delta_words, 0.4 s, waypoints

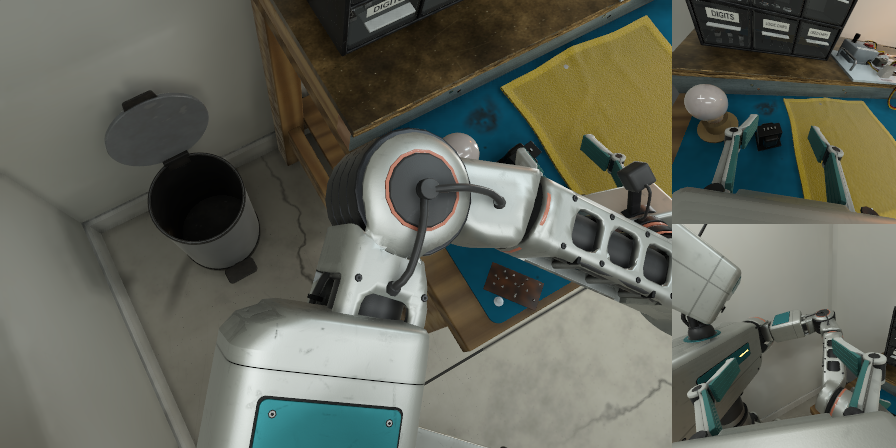R 424 334 -21, -100 7 -6, -7 -7 100, 144. L 327 652 292, -17 54 82, 98 -2 22, 85. Camera 1602, 3 96 28, 100 -3 0

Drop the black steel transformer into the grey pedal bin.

R right 0 open 1 L left 2 down 12 near 13 tipnear 1 ccw 19 tipleft 1
